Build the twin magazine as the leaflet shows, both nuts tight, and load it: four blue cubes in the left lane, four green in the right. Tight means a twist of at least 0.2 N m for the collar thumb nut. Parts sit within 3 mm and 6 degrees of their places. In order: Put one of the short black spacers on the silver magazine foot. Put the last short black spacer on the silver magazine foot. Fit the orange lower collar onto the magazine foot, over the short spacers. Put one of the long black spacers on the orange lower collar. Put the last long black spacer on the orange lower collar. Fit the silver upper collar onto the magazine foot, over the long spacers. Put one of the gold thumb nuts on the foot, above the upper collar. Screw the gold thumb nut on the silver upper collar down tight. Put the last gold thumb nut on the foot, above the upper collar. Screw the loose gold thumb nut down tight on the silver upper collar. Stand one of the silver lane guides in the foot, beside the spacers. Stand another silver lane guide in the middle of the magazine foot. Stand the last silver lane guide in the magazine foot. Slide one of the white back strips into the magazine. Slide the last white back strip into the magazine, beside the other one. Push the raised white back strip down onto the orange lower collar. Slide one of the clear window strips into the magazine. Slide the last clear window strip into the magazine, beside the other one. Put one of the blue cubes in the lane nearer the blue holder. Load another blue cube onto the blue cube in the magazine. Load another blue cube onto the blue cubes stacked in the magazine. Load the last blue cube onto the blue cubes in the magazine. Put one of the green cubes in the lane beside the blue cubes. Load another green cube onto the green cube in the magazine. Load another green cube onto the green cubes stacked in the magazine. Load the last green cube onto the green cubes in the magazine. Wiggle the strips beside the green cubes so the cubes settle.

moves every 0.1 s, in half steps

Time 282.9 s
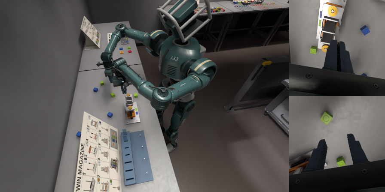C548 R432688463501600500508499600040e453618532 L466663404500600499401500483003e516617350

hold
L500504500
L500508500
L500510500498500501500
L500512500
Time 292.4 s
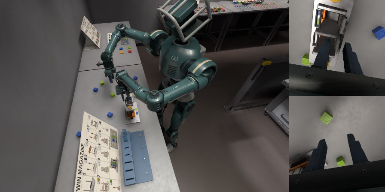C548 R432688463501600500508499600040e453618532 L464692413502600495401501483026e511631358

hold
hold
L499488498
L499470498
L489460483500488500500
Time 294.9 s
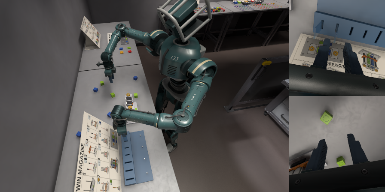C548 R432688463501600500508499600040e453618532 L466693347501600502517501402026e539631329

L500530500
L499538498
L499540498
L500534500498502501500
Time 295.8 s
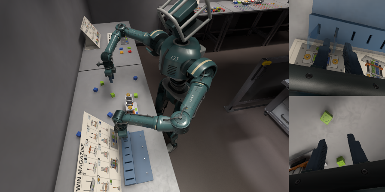C548 R432688463501600500508499600040e453618532 L466703347501600501517500401026e538636331

hold
hold
hold
hold
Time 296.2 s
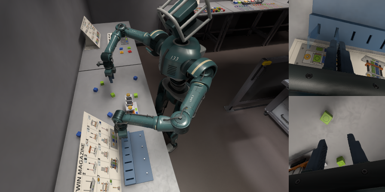C548 R432688463501600500508499600040e453618532 L466703347501600501517500401003e538636331

hold
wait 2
L500480500
L500458500
L498434501e501464494
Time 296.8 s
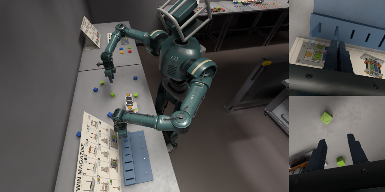C548 R432688463501600500508499600040e453618532 L466699347501600501516500401003e538635330

L500420503
L499410508502506499500
L501410517502512499500
L501412530500520500500
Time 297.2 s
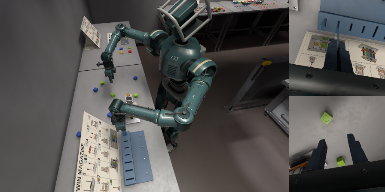C548 R432688463501600500508499600040e453618532 L466681349501600501512501401003e538626329

L503416544500530500500
L505426563500542500500e482462512
L508438579500552500500e477466516
L510456593502562499500e471478521
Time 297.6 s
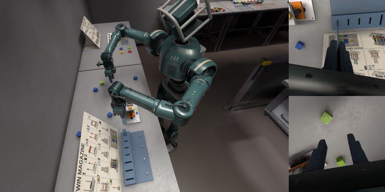C548 R432688463501600500508499600040e453618532 L468664362501600500482500402003e535618331

L511472605502568499500e465486526
L511486608500572500500e465490529
L512494612501574502500
L512500612503574500500
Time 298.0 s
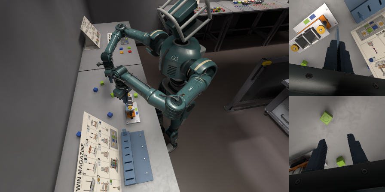C548 R432688463501600501508499600040e453618532 L470660385501600500434500424003e527616338

L512500612502574499500
L511502608502570499500
L512504599501566502500
L510512575501550502500
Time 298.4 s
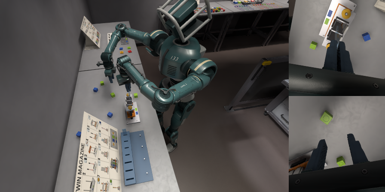C548 R432688463501600500508499600040e453618532 L473661408501600500405501468003e517617349

L505516547500532500500
L502512522502514499500
L501504507
L500500500
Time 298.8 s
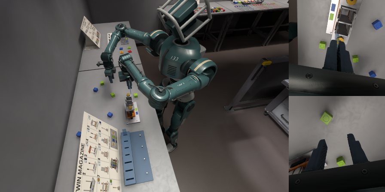C548 R432688463501600500508499600040e453618532 L474663415502600500402502483003e514618353

hold
hold
L500504500498500501500
L500510500
L501512502e500498500
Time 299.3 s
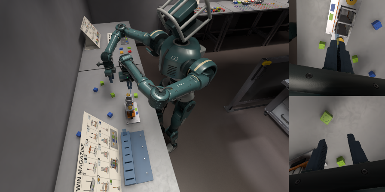C548 R432688463501600500508499600040e453618532 L474664415501600499402501482003e514619353

L501510502498500501500
L502510499
L502512499
L500512500498500501500
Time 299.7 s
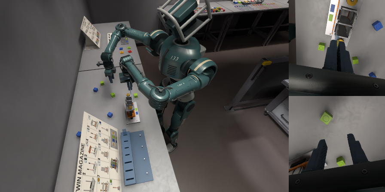C548 R432688463501600500508499600040e453618532 L474666415501600499402500482003e514619352

L501512502
L501510502497502500500
L500510500
L500510500
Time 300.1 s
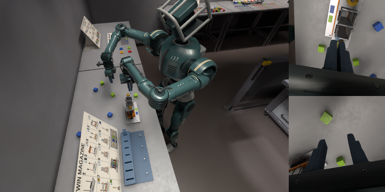C548 R432688463501600500508499600040e453618532 L474669415500600497401500483003e514620353

L500512500
L500512500
L500510500
L500506500
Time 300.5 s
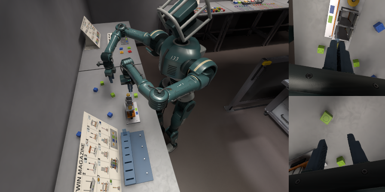C548 R432688463501600500508499600040e453618532 L474671415500600497401500483003e514621353

hold
hold
L502520499
L502540499
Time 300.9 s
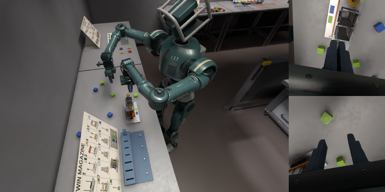C548 R432688463501600500508499600040e453618532 L474673415500600497401500483003e514622353

L500556500
L500562500500498500500
L500558500
L500546500
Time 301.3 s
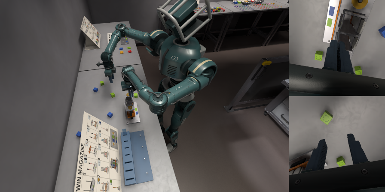C548 R432688463501600500508499600040e453618532 L474686415500600497402500482003e514629353

L500526500
hold
hold
hold
L500502500
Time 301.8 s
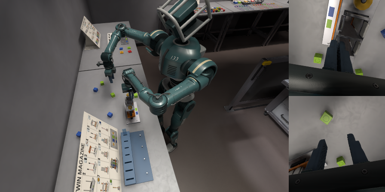C548 R432688463501600500508499600040e453618532 L474689415500600497402500482003e514631353

L498506501500502500500
L498510501
L500510500
L500510500
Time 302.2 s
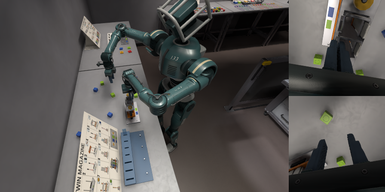C548 R432688463501600500508499600040e453618532 L474691415500600497401500483003e514632353

L500510500
L500500500
hold
hold
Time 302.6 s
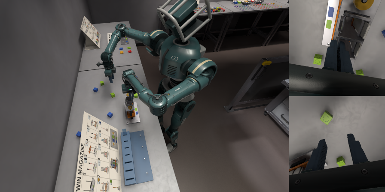C548 R432688463501600500508499600040e453618532 L474691415500600497401500483003e514632353

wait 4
L498498501
L500496503
L500496503497500500500
L500498503494500499500
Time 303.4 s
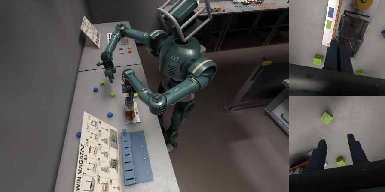C548 R432688463501600501508499600040e453618532 L474690415501600495401500483003e514631353

L500502503
L500506503
L500510503
L500500500500500500500
hold
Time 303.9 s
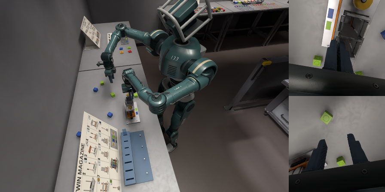C548 R432688463501600500508499600040e453618532 L474690415501600493401500483003e513631354

hold
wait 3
L500500503
L500500503503500500500
L500500503507500502500
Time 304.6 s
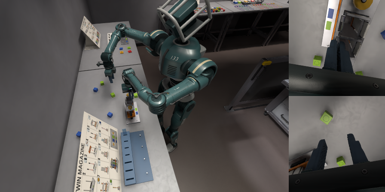C548 R432688463501600500508499600040e453618532 L474690415501600494401500483003e513631354

L498498501508500501500
L500498500510502500500
L498500501
L500504503
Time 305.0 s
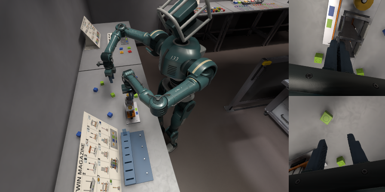C548 R432688463501600500508499600040e453618532 L474690415501600500401501484003e515632352

L500508503
L500510503
L500510503
L500500500
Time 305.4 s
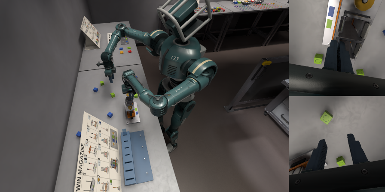C548 R432688463501600500508499600040e453618532 L474691415501600499401500484003e515633352

L498494501
hold
hold
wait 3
L500500503500498500500
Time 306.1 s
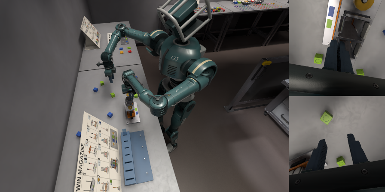C548 R432688463501600500508499600040e453618532 L474691415501600499401501484003e515633352

hold
L500502503
hold
L500504503
L500506503
